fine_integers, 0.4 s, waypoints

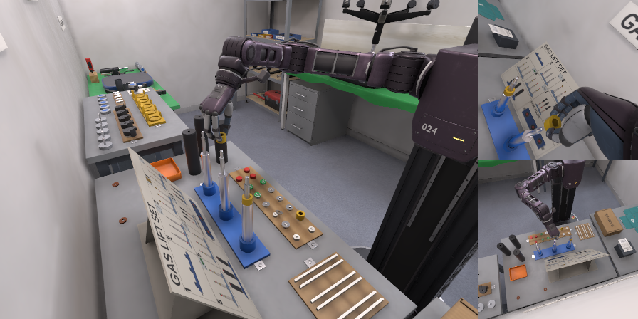R 578 -263 286, 0 0 -100, 90 44 0, 18, tips 12 22 105, 20 52 106, 5 53 105, -9 36 47, -18 35 43. Base. Camera 775 243 561, -37 -76 -54, -89 45 -2
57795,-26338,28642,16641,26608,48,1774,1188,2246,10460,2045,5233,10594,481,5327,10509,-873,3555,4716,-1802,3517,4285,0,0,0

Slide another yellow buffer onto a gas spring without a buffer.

57966,-26320,23478,16820,26906,516,305,1341,3573,10120,1897,4406,10344,474,4862,10328,-845,3539,4728,-1766,3515,4280,-2,-15,0
